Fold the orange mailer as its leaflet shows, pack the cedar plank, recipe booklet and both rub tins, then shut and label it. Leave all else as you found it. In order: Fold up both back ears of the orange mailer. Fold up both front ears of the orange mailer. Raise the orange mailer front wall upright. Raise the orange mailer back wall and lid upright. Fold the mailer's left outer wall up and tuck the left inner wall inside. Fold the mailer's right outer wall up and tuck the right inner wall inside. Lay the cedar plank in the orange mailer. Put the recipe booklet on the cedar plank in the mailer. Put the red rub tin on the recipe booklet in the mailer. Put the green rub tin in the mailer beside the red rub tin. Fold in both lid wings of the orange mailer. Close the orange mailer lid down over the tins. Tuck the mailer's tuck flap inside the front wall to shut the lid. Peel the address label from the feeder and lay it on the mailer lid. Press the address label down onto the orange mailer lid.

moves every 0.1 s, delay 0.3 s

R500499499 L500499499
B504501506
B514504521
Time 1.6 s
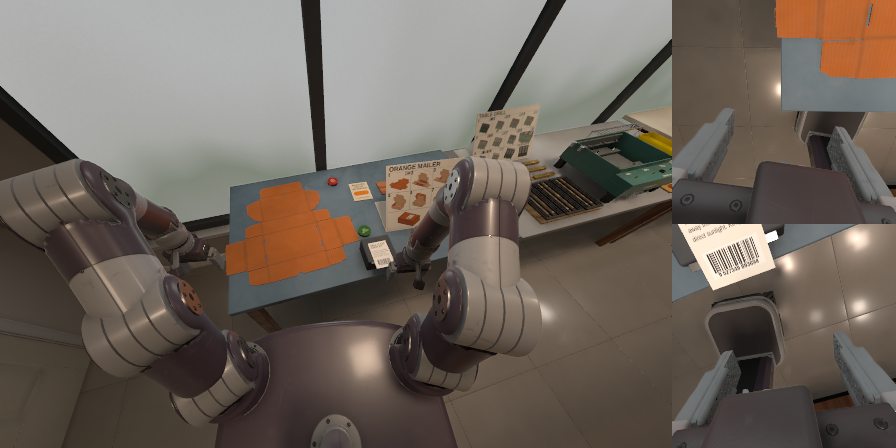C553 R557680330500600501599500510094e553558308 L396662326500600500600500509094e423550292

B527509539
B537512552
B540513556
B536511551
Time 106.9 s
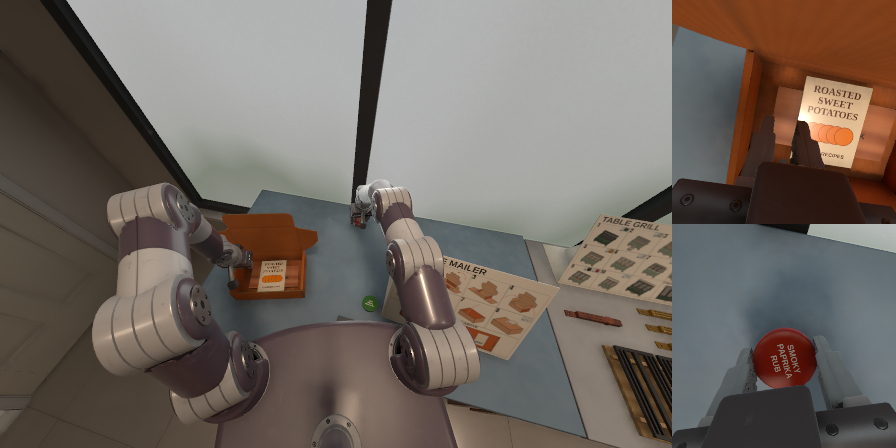C553 R524704410496597524599500515057e534605342 L418689342498596527600500505021e430568302

hold
hold
L501499499
R500498498 L501499498
R495495488500499500500 L496498489496494500500
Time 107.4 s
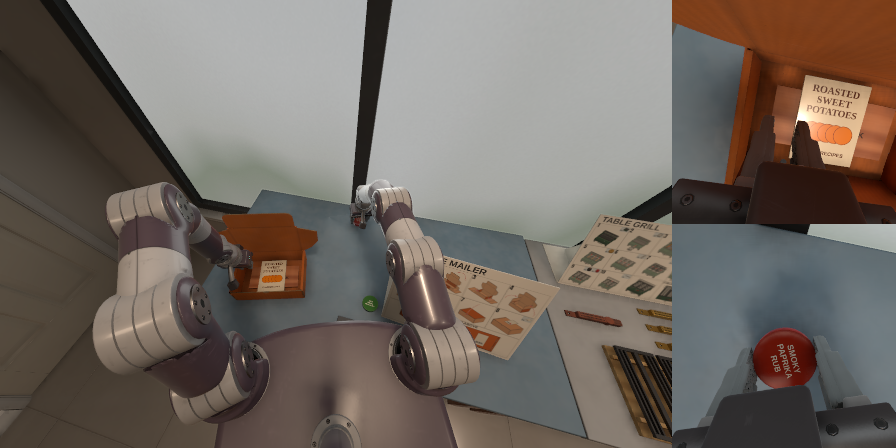C553 R524704410496597524599500515057e534605342 L418689342499596527600500505021e429568303

R488491473500497500500 L489496478492486500500
R482486460500495500500 L484495468489480499500
R479484453499495500500 L481494465488477498500
R482487460499495500500 L484495470490481497500
R487491472 L491498478493487496500
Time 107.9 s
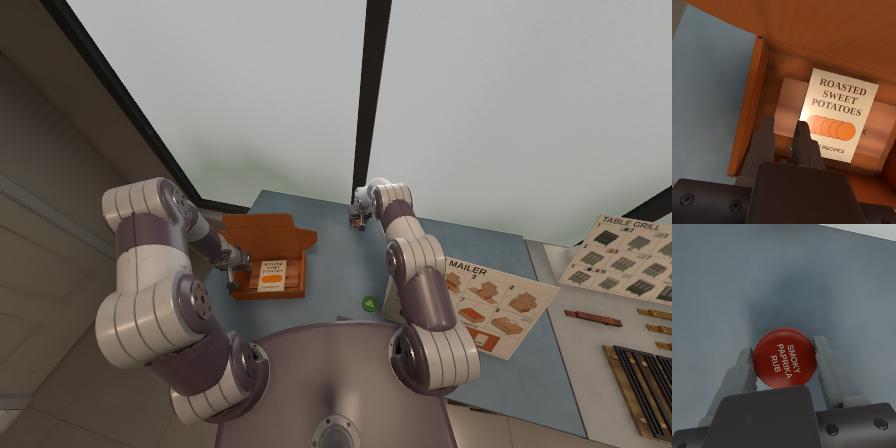C553 R520702403496597524599500517057e531595340 L415688336496598520598500518021e426564305

R491494480499497501500 L495498484495490496500
R492494481e495489493 L495497487495491497500e494499493
R493495480500498501500 L494497487496492497500e498502486
R491492477500497500500 L494497484495491497500e498504482
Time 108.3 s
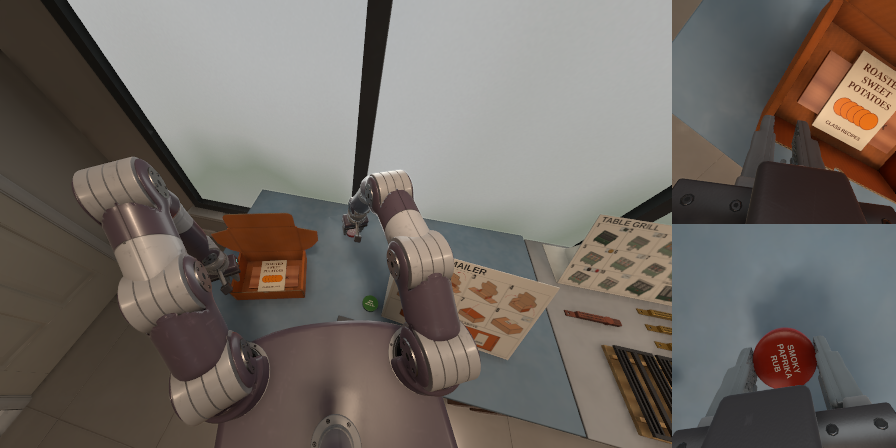C553 R514699389495597524597500523057e528587336 L410688326498600507591499541021e418562310

R485487466500496500500 L490494477492486495500
R480486454499494501500 L487491469488483495500e493497480
R476482450499494501500 L486492473
R476486447499494501500 L493501485492494501500e503506493
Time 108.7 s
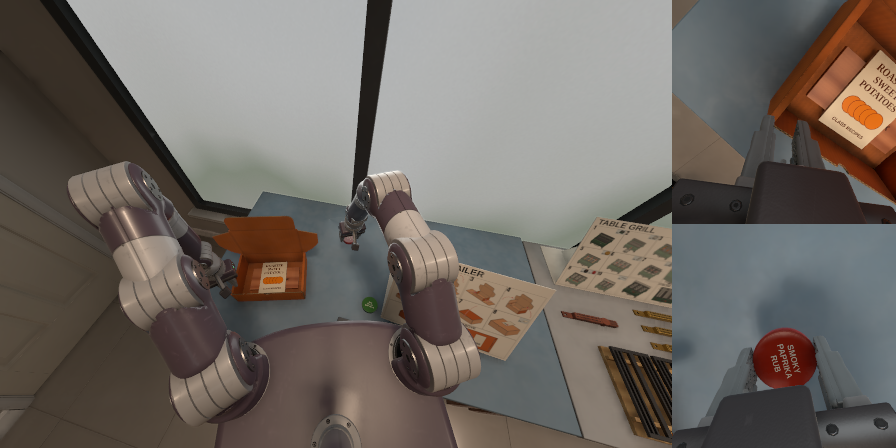C553 R510697380493597524596500527057e525581331 L409689323501600506587496549021e415562307

R475484450499494501500e483478474 Le512505496
R472488452498493501500e483486468 Le514506493
R462488461498493501500e481491468 Le515504491
R452491472498493502500e477498474 Le514504491
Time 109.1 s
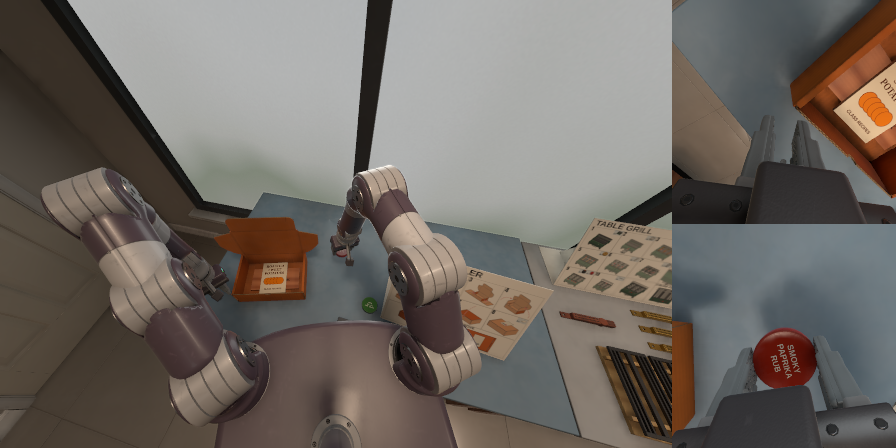C553 R502695360490597522594502535057e519574322 L405690315506600498579496561021e411564306

R445496486498494501500e473506483 Le514504491
R441499495498495501500 Le514504491
R441500501499495501500 Le514504491
R441501502500495501500 Le514504491
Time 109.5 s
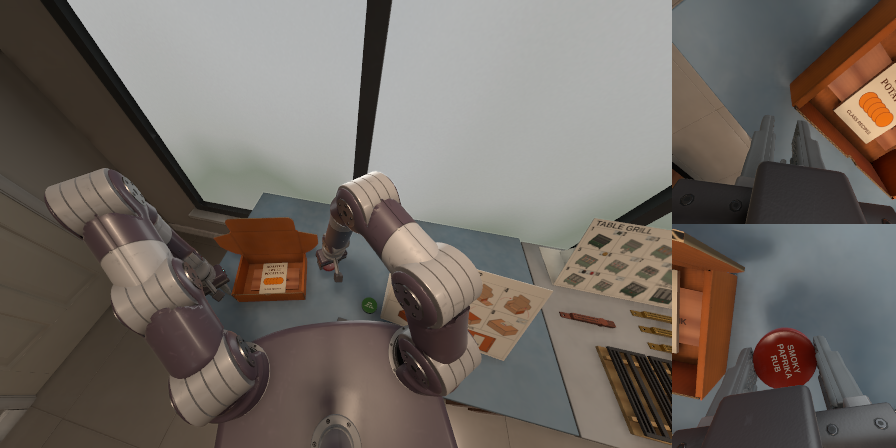C553 R486691346486597519590504543057e509572312 L405690315506600498580497561021e411564306

R442501502501495500500 L501498499e514504491
R442500502502495499500 Le513504491
R442500502503496499500 Le513505491
R444502502503496499500 Le513505491
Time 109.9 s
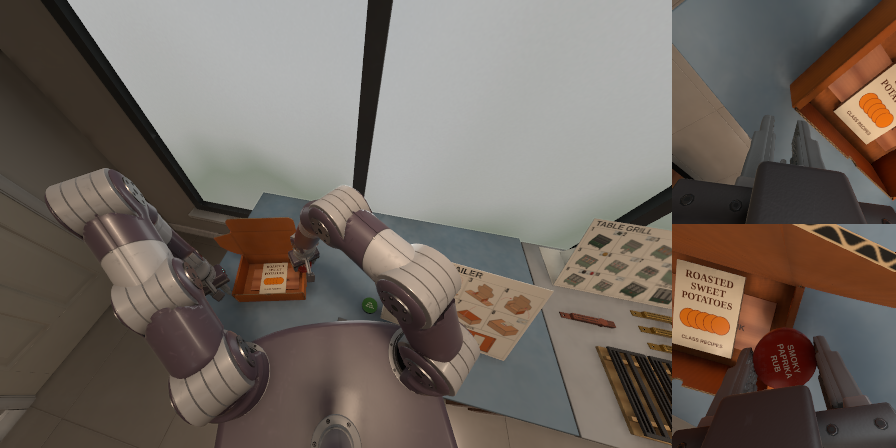C553 R462691345485598517587505549057e497579309 L405690315506600498580497561021e411564305

R448505503503496499500 Le513505491
R458511502502497500500 Le513505491
R475523501 Le513505491
R491532500 Le513505491
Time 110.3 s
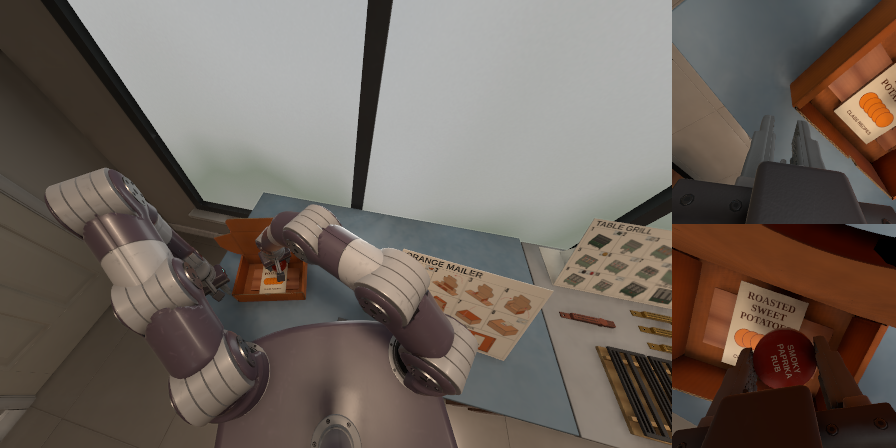C553 R439692346487597519584501555057e486590306 L406690315506600498580497561021e411564306

R499536500e493530504 Le513505491
R501534499e494527503 Le513505491
R502526499 Le513505491
R501515499501500500510 Le513505491
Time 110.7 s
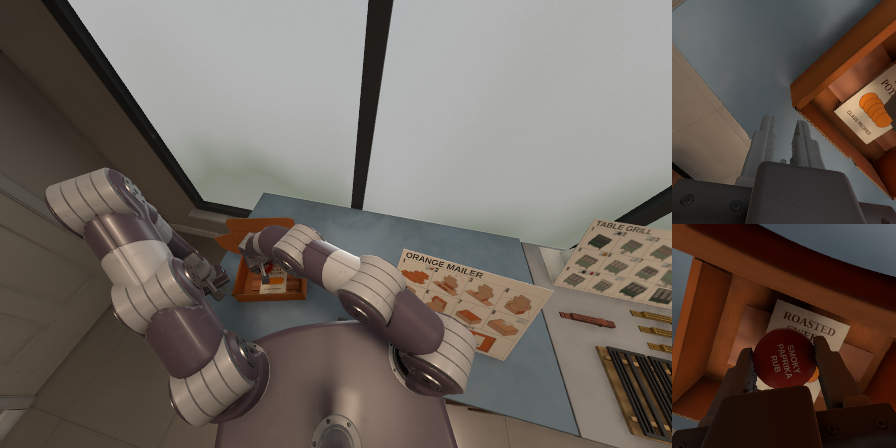C553 R429702346487597519583500556057e482604307 L406690315506600498580497561021e412564306

R501506500501500500504 Le513505491
Le513505491
Le513505491
R501499499500500500514 Le513505491
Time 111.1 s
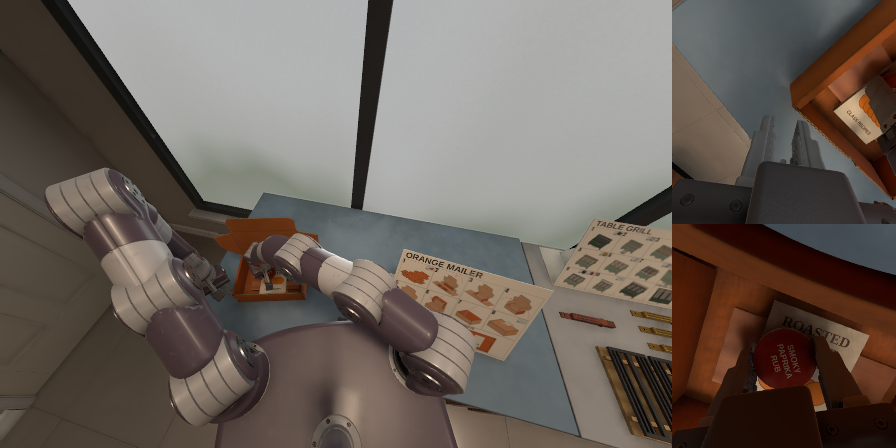C553 R429712346487597520583500556067e481610307 L406690315506600498580497561021e411564305

Le513505491
Le513505491
Le513505491
Le513505491
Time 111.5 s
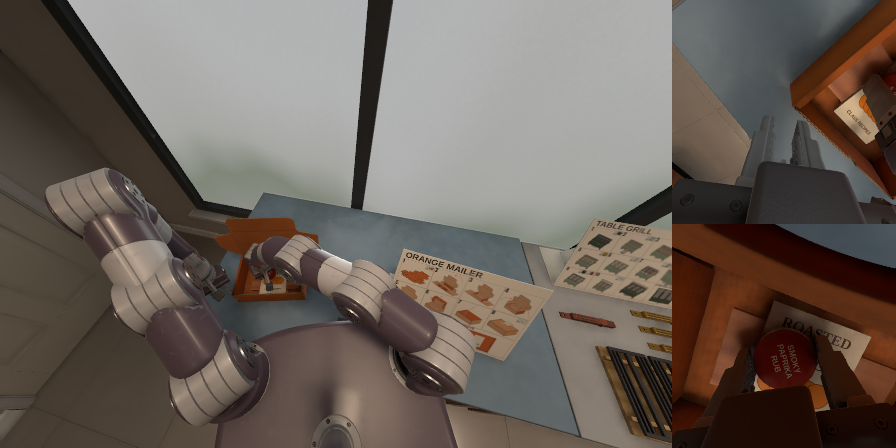C553 R429712347487597520583500556075e481610307 L406690315506600498580497561021e411564306

Le513505491
Le513505491
Le513505491
Le513505491
Le513505491
Le513505491
Le513505491
Le513505491
R502498499 Le513505491
R503498499 Le513505491
Le513505491
Le513505491
Le513505491
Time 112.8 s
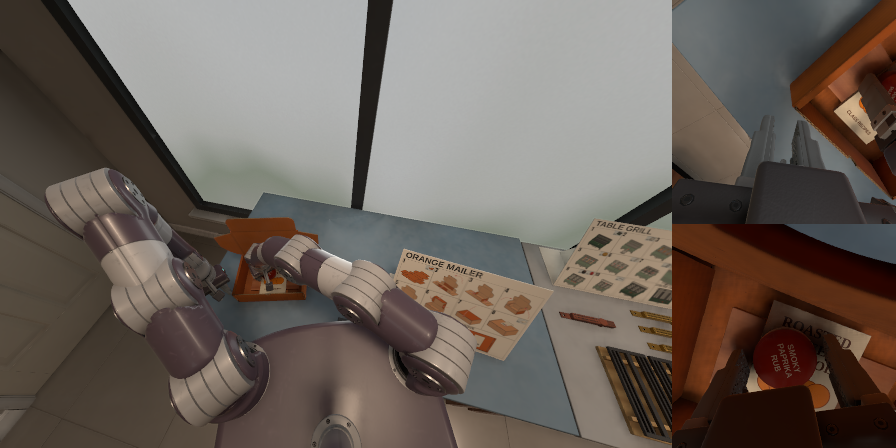C553 R430712346487597520583500556075e481610307 L406690315506600498580497561021e411564306

Le513505491
Le513505491
L501499499500500500500
R501490499
R501477499
R503463499500502500500
R506455499500506500500
R513463498500514500500
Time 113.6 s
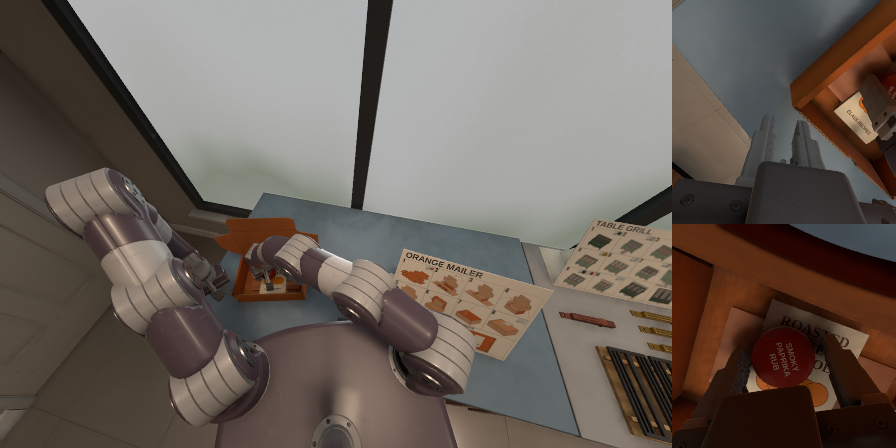C553 R430709346487597520583500556075e481606307 L406690315506600498580497561021e411564305

R522480496500522500500
R526492496500527499500
R527495496501528499503
R527496495501528499500
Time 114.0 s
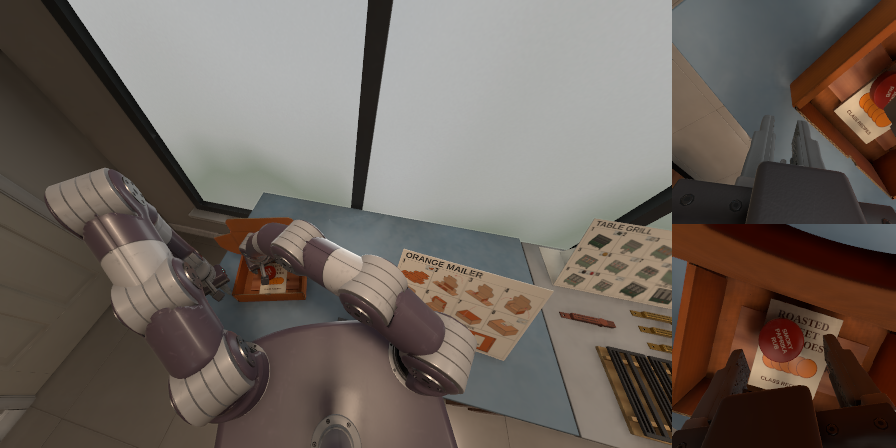C553 R433695346489597522590500544075e484592306 L406690315506600498580497561021e411564306

R527497495501528499500
R527497495501528499500
R528496495501528500500
R527496495500528500500
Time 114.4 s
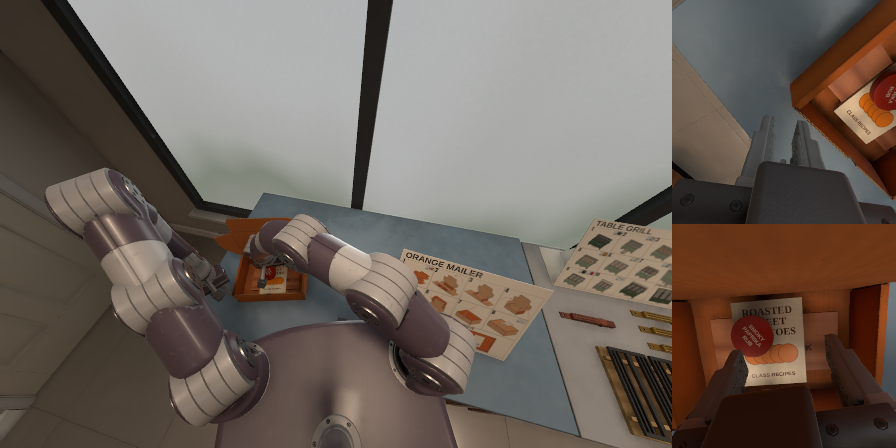C553 R444693345499597525600499506078e486588304 L406690315506600498580497561021e411564306

R527497494500528499503
R525497494500526499500
R521497495501522499500
R514498497501515500500
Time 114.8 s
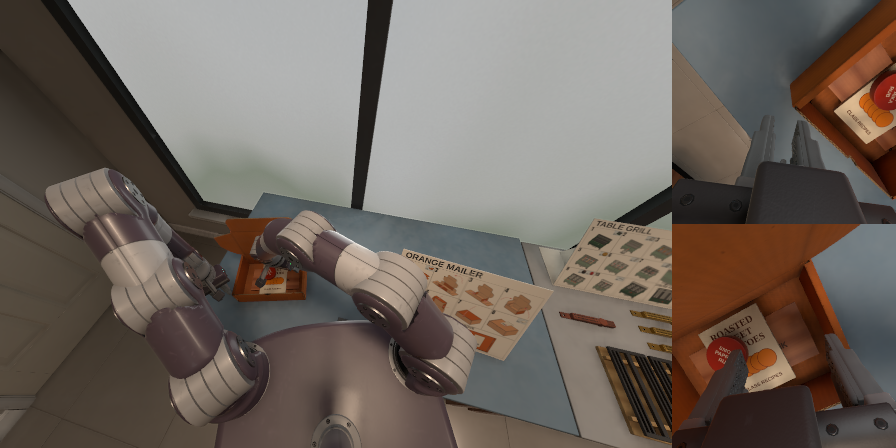C553 R455692343509597523594499466079e488585304 L406690315506600498580497561021e411564306

R507499498
hold
hold
hold
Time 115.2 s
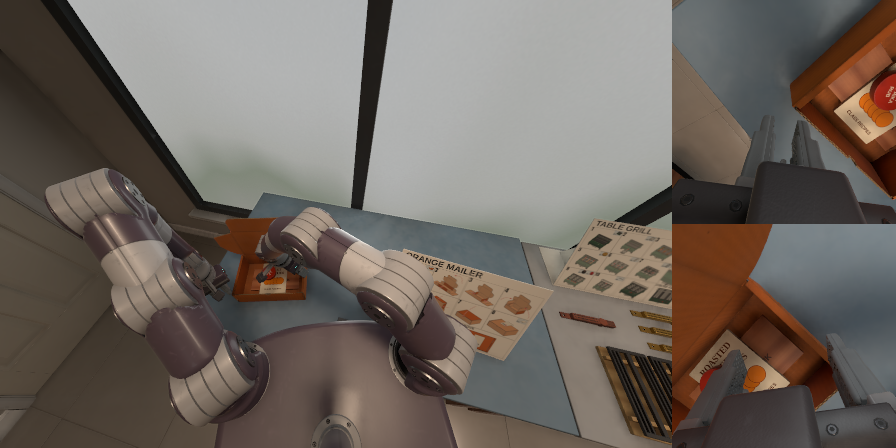C553 R462691342516597521581499442081e490584304 L406690315506600498580497561021e411564306

hold
B500501500
B497508499
B494520498
B490533496
R496499497500500499500 B487543495
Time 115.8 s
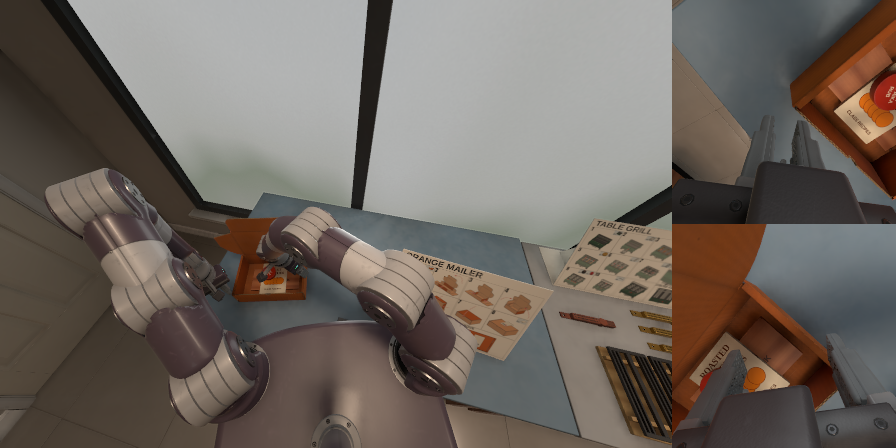C553 R462691342516597521582499442081e489584304 L405690315506600498580497561021e410564305

R497499498 B483552494
B482558493
B481562492
B481561492
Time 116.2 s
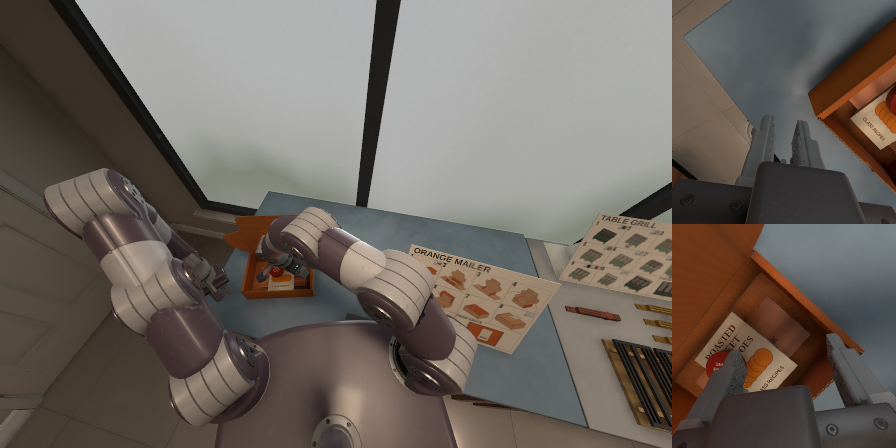C553 R461691341516597520582499442081e486584302 L405690314506600498580497561021e408564304

B481558493
B484552494
B487544495
B489534496
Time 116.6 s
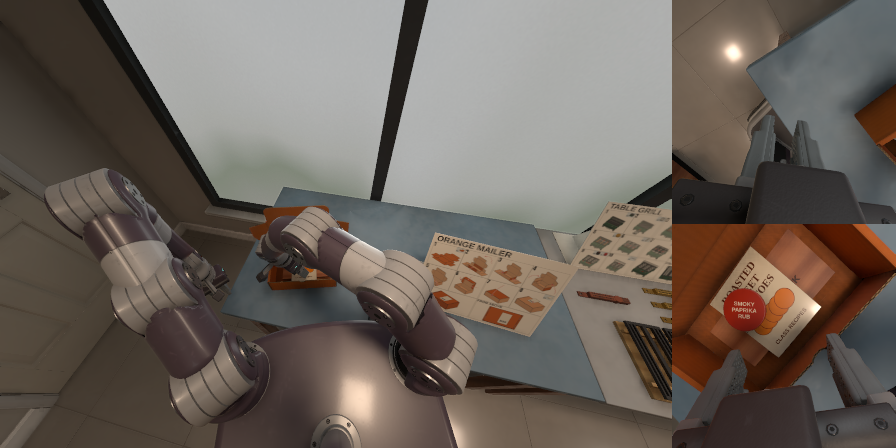C553 R462691342516597520582498442081e488584303 L406690315506600498580496561021e409564305

B493522497
B497510499
hold
hold
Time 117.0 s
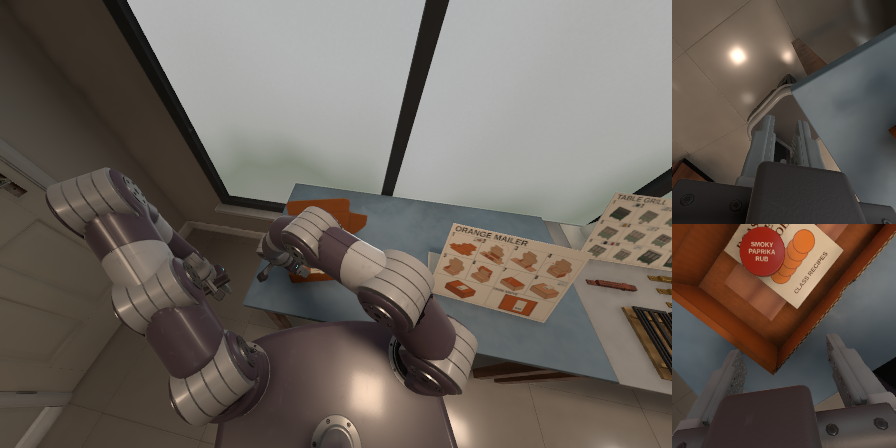C553 R463691342516597520581498442081e491584305 L407690315506600498580496560021e412564306

hold
hold
hold
hold
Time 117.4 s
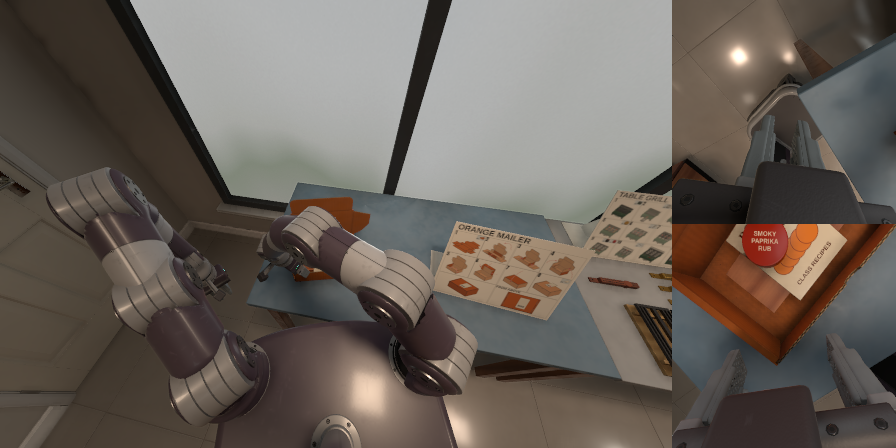C553 R462691342516597520582499442081e489584304 L406690315506600497580497560021e411564305

hold
hold
R518499500500505500500
R535500500500511500500
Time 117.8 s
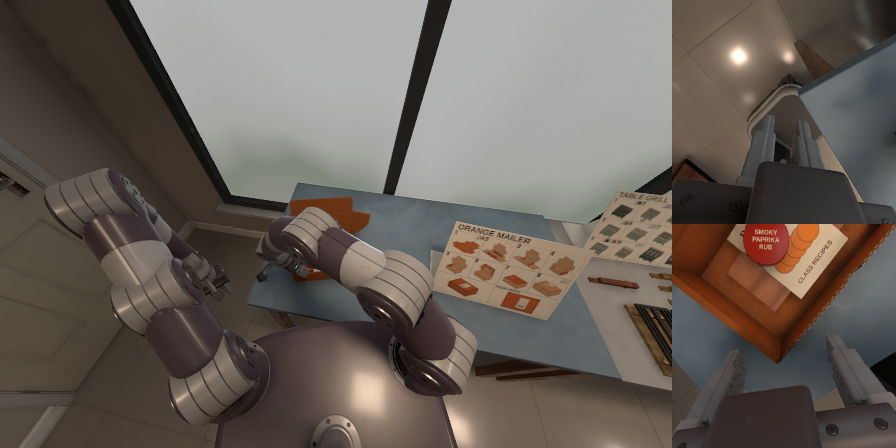C553 R462691342516597520582499442081e490584304 L406690315506600498579496561021e412564306

R549500501500515500500
R555500501500517500500
R559500502500519501500
R559500501499519502500
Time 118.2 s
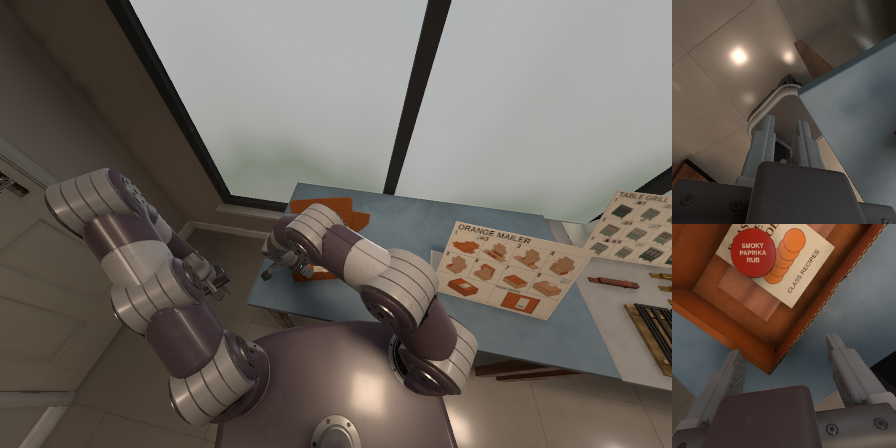C553 R471692342518597519575499434081e495581306 L406690315506600498580496561021e411564306

R559500501498518503500
R559500501497519504503
R559501501497519505500
R559501501498519505500
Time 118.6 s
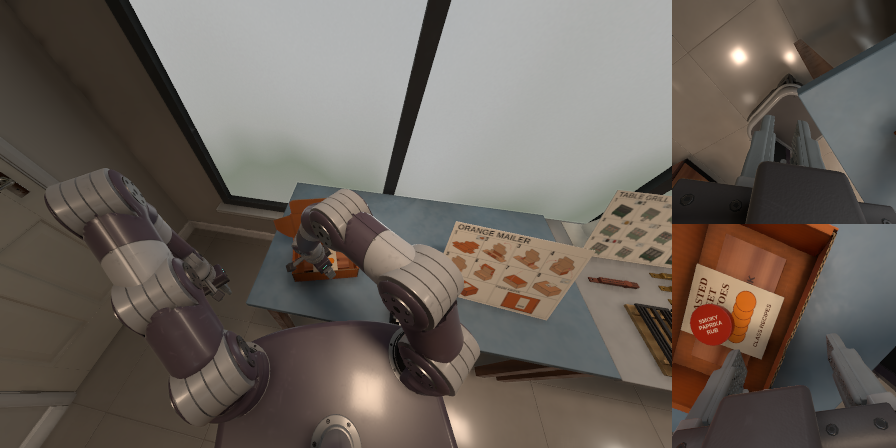C553 R495692344519597512556499417081e508576312 L405690315506600498580496561021e411564306

R559501501499518504500
R558502500500518502500
R558505500500517502500
R558509498500516501500
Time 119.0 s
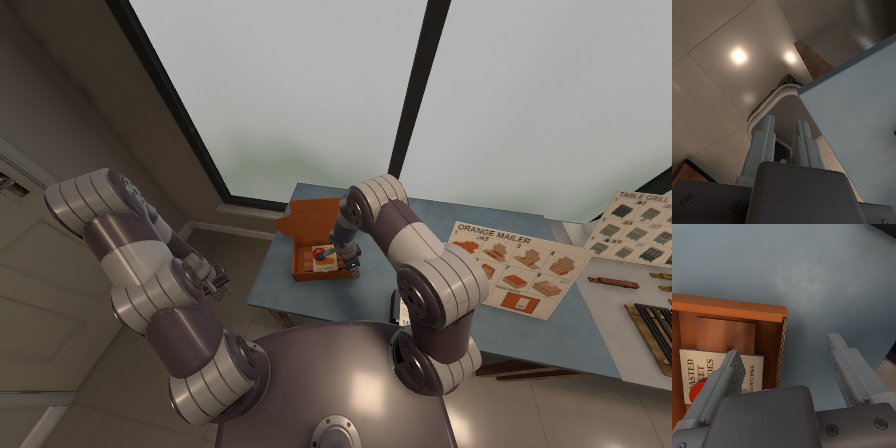C553 R518693345514599504532500405084e524573318 L405690315506600498580496561021e411564305

R558511498501515501500
R556513497502514501500
R556513497502514500500
R557513497501514498503
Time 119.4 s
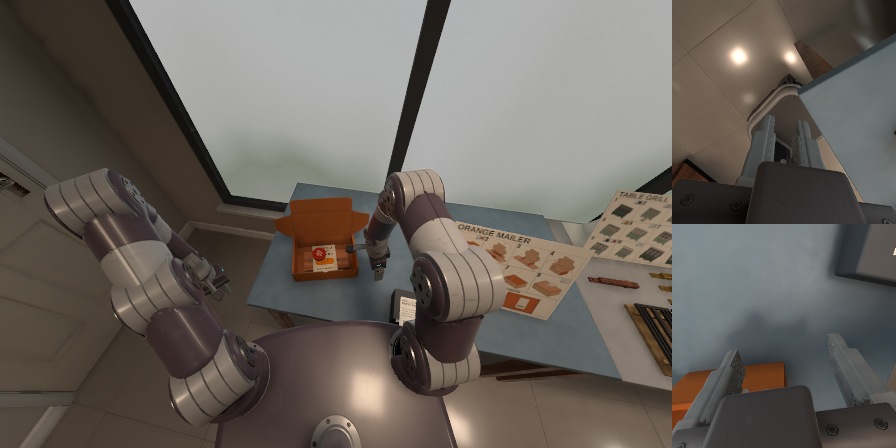C553 R542696345511599501509500400084e541575321 L405690315506600498580496561021e411564305

R556513497500514495500
R554513497499513492500
R548511498497512489500
R538508499496509487500
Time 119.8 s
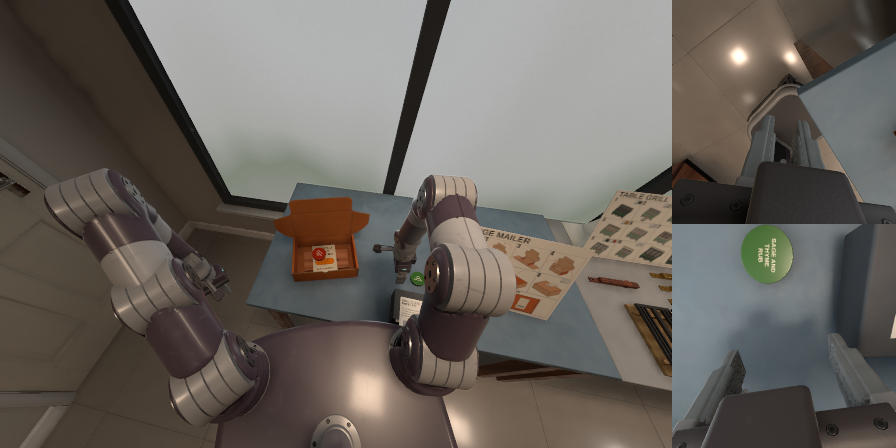C553 R565702345511599500489502401087e557581322 L405690315506600498580497561021e410564305

R521504500497505491500
hold
hold
R501499500500500499500
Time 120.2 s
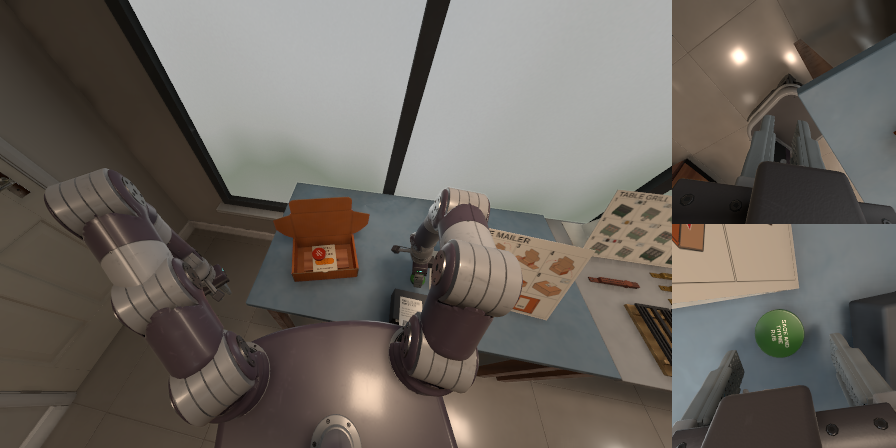C553 R582706344524597493474500404087e561588321 L405690315506600498580497561021e410564305

R501499499
R500501499501500500500
R500511500503500506500
R502522500505499511490
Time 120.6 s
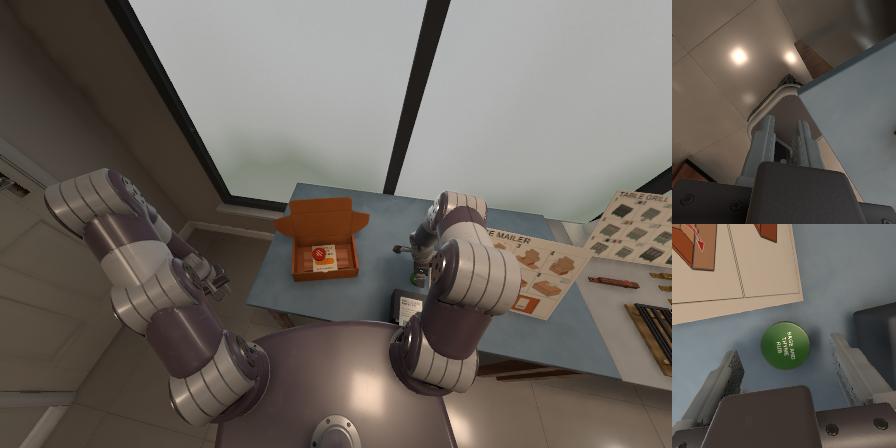C553 R583706344526596492473500404087e561588321 L405690315506600498580497561021e410564306

R503525500506499511500
R502521500505500508482
R500512500
R499504499
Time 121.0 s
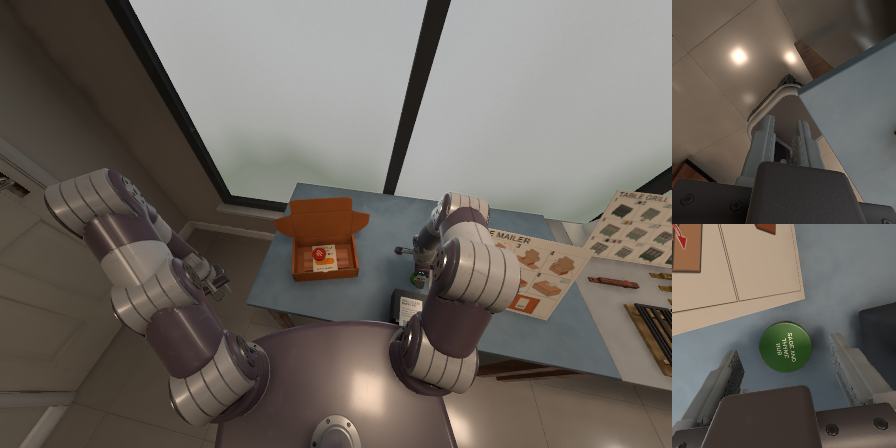C553 R584712345517599497473502404077e567592323 L405690315506600498580497561021e411564305

R499500499
hold
hold
R501500499500499500483
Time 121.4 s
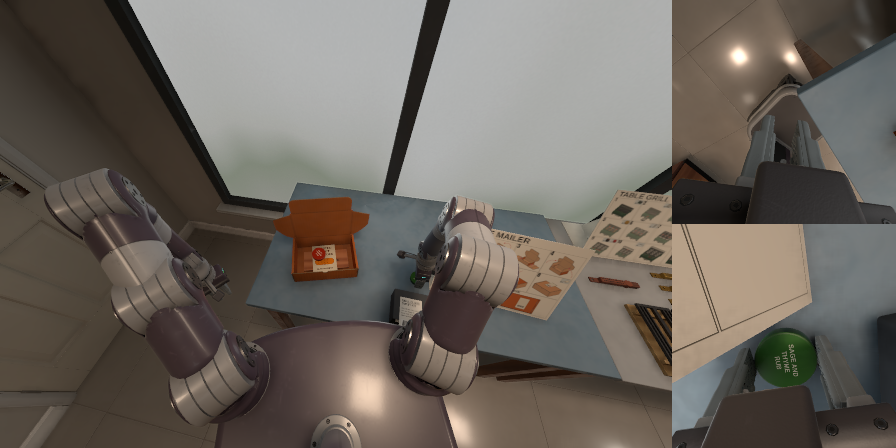C553 R584717345512599500473503404061e569595323 L405690315506600498580497561021e410564305

hold
R500500499500500500500
hold
hold
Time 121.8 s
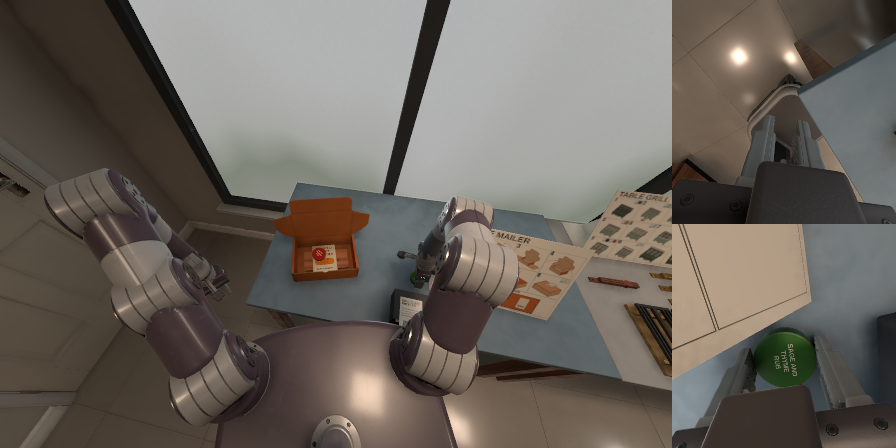C553 R584717345512599500474503404057e569595324 L405690315506600498580497561021e410564305

hold
R500495499499500498500
R501487499498500495500
R501481500496501492500
R500481499494501490500e482491501
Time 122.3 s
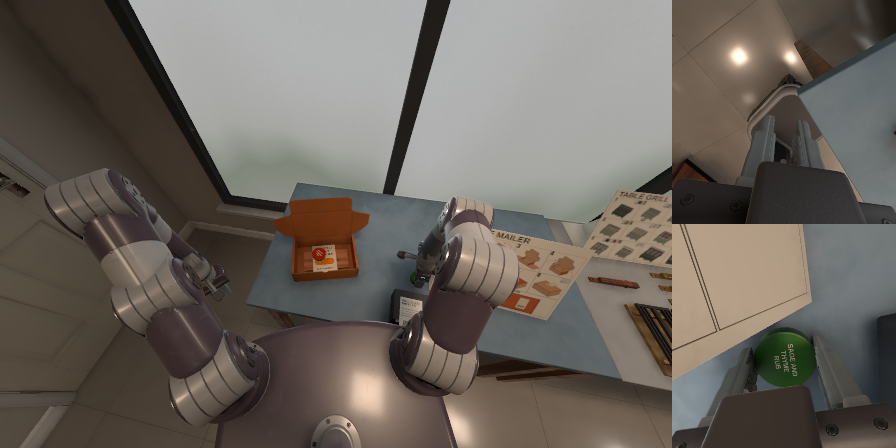C553 R584717345513599499473503404057e569595323 L405690315506600498580497561021e410564305

R500486499495501491500
R500493500498500494500
hold
R501499500500500500500
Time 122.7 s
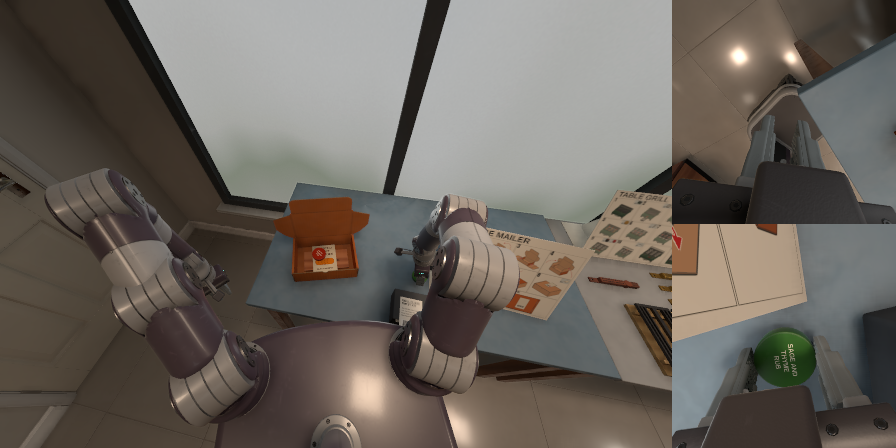C553 R584710345525597493473500404057e563591322 L405690315506600498580497561021e410564306

hold
hold
hold
R500499499
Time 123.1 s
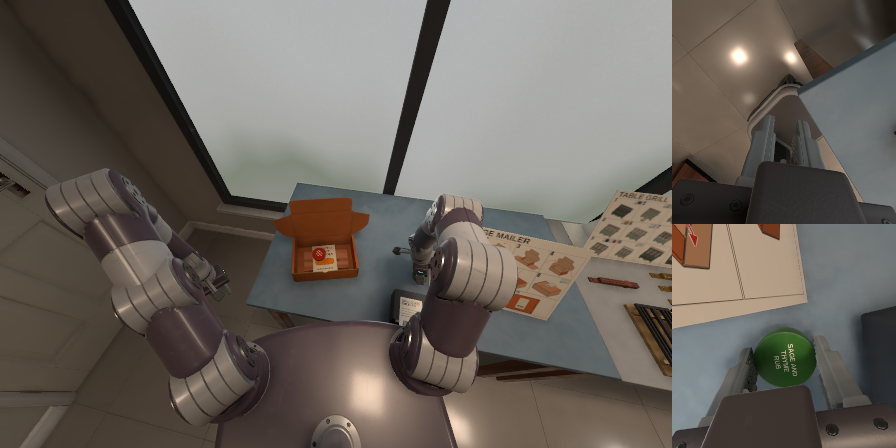C553 R584710345526596493473500404057e562591322 L405690315506600498580497561021e410564306

hold
R499499499
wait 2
R500500499
hold
R498498500500499501500
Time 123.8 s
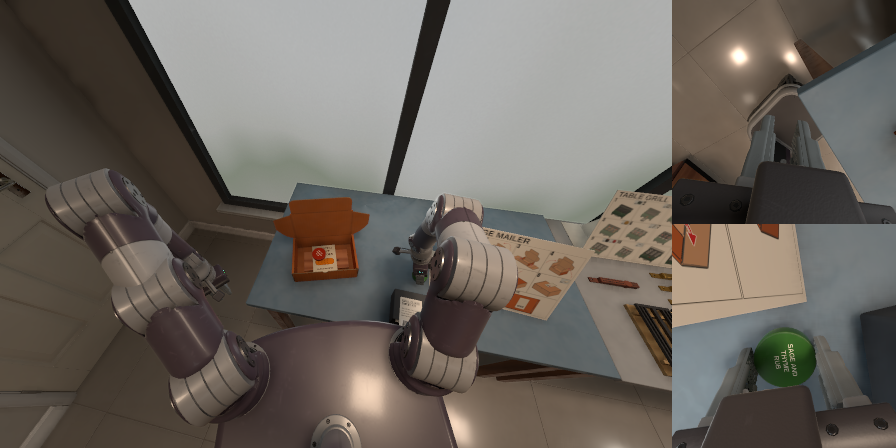C553 R584710345526596493473500404057e562591322 L405690315506600498580497561021e410564306

R485493504503498506500
R470487508505496511500
R457483511503495510500
R450480513500495506500
R447479514498494501500
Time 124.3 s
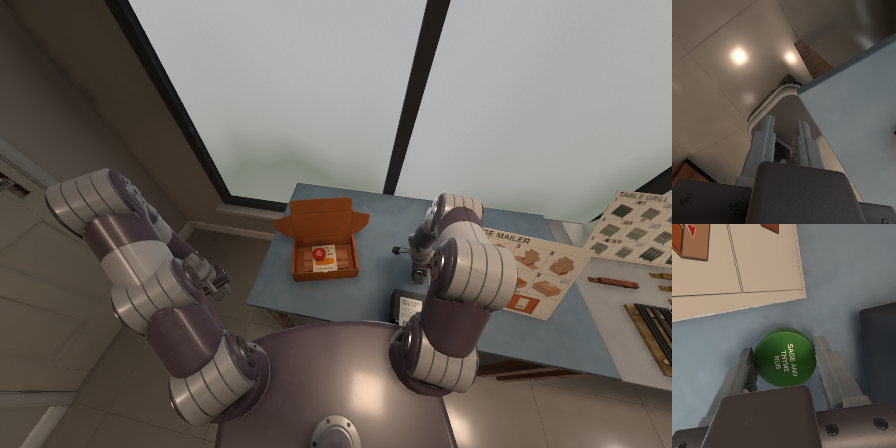C553 R579708346521598496474501403057e560587322 L405690315506600497580497561021e410564306

R447479514498494497500
R447479515498494494500
R446479515499494493500
R445481514500494494500
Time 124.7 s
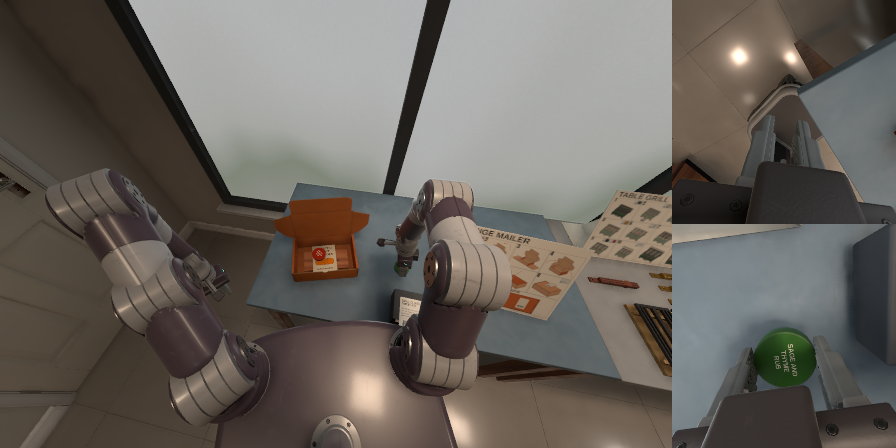C553 R559700351516599497482500402057e546581324 L405690315506600497580497561021e410564306

R445485512500494495500
R443492509500494497500
R442497507500495499500
R442500507500495501500
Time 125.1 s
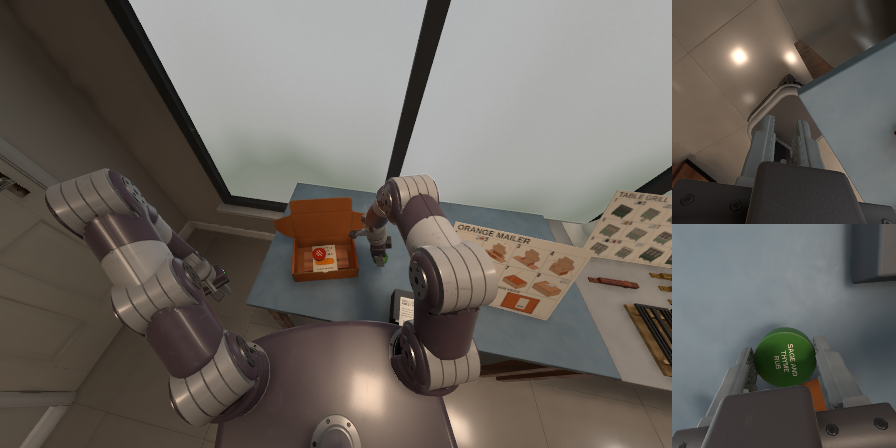C553 R537692357526597498491500400057e529579322 L405690315506600498580497561021e411564306

R442501506500495501500
R445504505500496501500
R451509504500496501500
R468521503 L501499499
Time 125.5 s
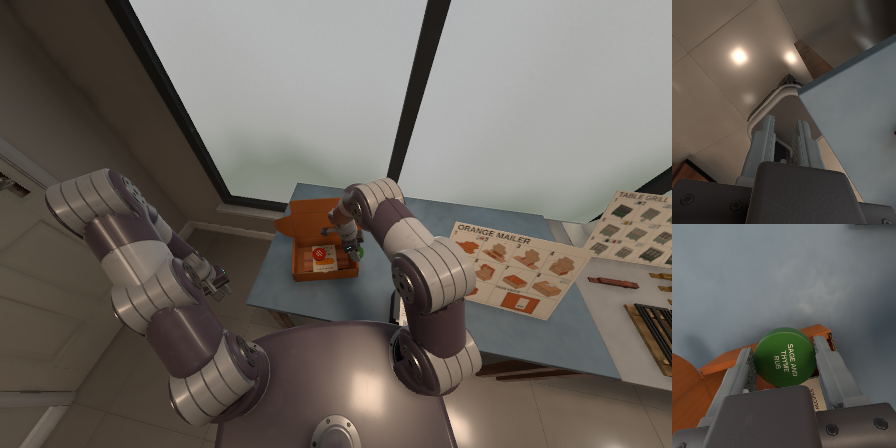C553 R513691360528596499498500400057e515583322 L405690315506600498580497561021e411564306

R486531501
R498537499
R501537499
R501529498
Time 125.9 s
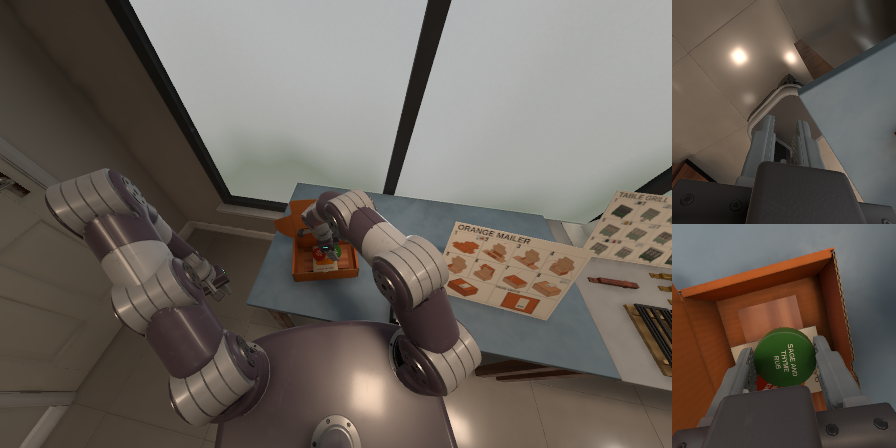C553 R496697361528596500503499400057e507594323 L406690315506600498580497561021e411564306

R501519499501500500510
R501509499501500500503
R501502499501500501506
hold
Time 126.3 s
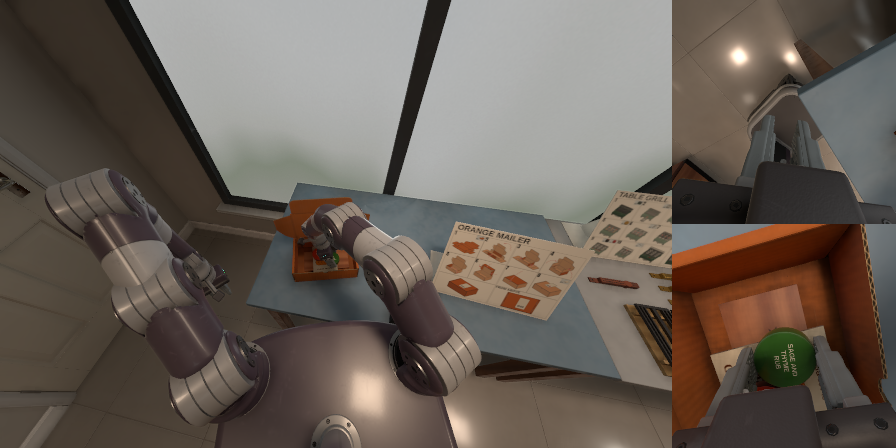C553 R495711361528596500503500400058e505604324 L405690315506600498580497561021e411564305

R501498499500500500500
hold
hold
hold
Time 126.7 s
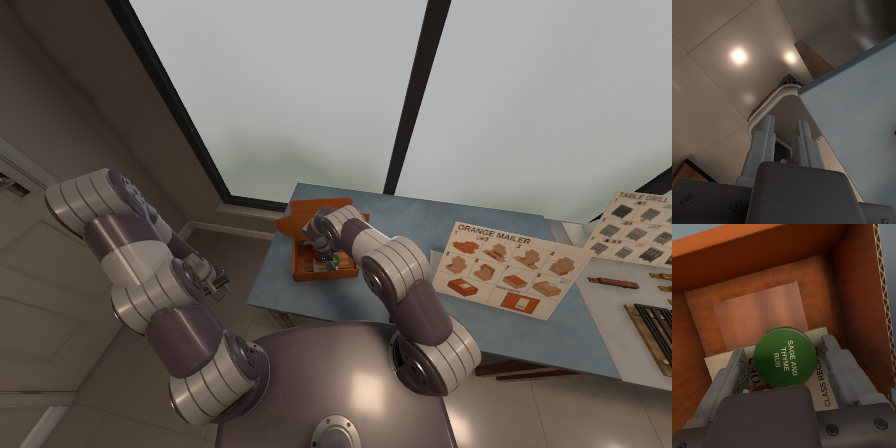C553 R495712361527596501503500400073e505604324 L405690315506600498580497561021e411564306

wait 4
R502499500
hold
hold
hold
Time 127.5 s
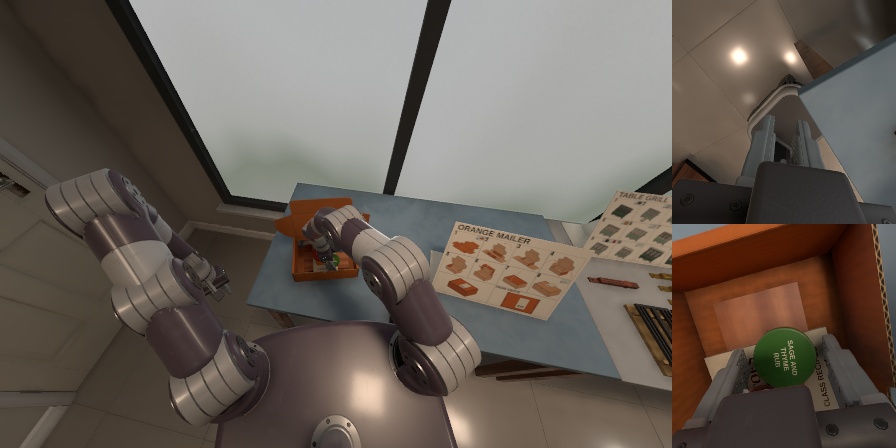C553 R496712361528596501503500400073e505604324 L405690315506600498580497561021e411564306

R501485499
R501470499500499500500
R503456499500494501500
R506452498499487502495
R511459498498474505500
